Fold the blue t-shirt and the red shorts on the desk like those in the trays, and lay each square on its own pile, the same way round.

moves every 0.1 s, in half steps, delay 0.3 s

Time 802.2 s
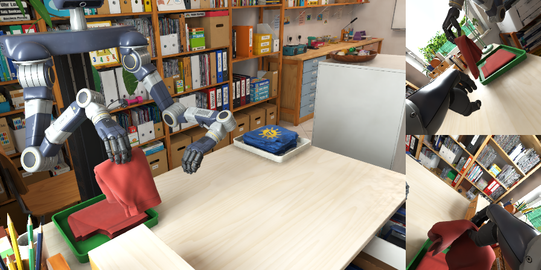C523 R432613474519596479563472428003t516540623i522558626m504557626r487552622l472552609e344621503 L482645512472593475570537561026t515474624i521433625m504432625r487432622l473430609e459615593

R482514487484500488500
R479518491485498490500r501498499
R480522493487498489500t502528487m500489495l500499500
R483524493488498486500
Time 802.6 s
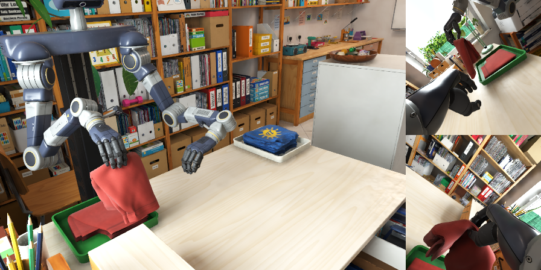C523 R430613468527591469560459431002t517540623i523558626m504557626r487552622l472552609e338626516 L482645512472593475570537561026t515474624i521433625m504432625r487432622l473430609e459615592

R484524495487498484500
R483522498485498485500
R484516500487500489500t502528486i496480491r500498500e510494522
R486512499491500491500e503502494
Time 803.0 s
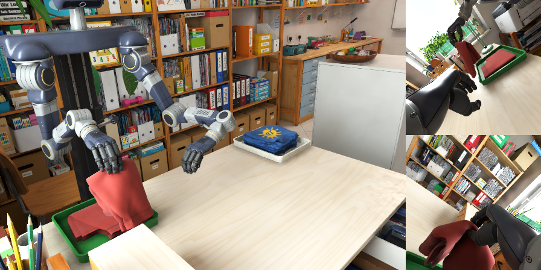C523 R428616464535585461556447436002t517540623i524558626m504557626r488551622l472552609e340628544 L482645512472593475570537561026t515474624i521433625m504432625r487432622l473430609e460615592

R487508500494500494500i497479491e499510473
Re497514461
hold
hold
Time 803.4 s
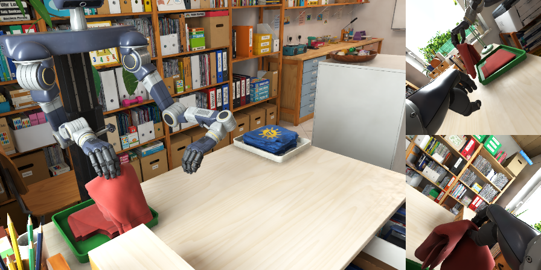C523 R426619462540580455552440440002t516540623i521559626m504557626r487551622l472551609e345623561 L482645512472593475570538561026t515474624i521433625m504432625r487432622l473430609e460615592

hold
hold
R493502504
R492502502
